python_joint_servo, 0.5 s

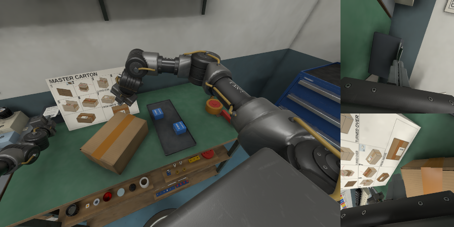R joints 91 19 -87 85 -63 -19 23, 682 -55 176, 51 30 -81, -63 -51 -58, 0. L joints 73 23 -118 41 18 -22 20, 877 331 82, 98 0 -19, 19 -1 98, 0. Torso joints 702. Base. Head -29 45. Camera 120 -40 601, 61 -34 -71, -49 -87 0
right.servo_j([1.591, 0.325, -1.517, 1.480, -1.102, -0.337, 0.408])
right.gripper.move(0.000)
left.servo_j([1.270, 0.407, -2.059, 0.714, 0.308, -0.386, 0.341])
left.gripper.move(0.000)
torso.move(0.702)
base.move(0.000, 0.000, 0.000)
head.move(-0.510, 0.790)

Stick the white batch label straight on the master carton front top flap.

right.servo_j([1.592, 0.327, -1.516, 1.487, -1.104, -0.339, 0.413])
left.servo_j([1.317, 0.453, -2.045, 0.827, 0.268, -0.429, 0.324])
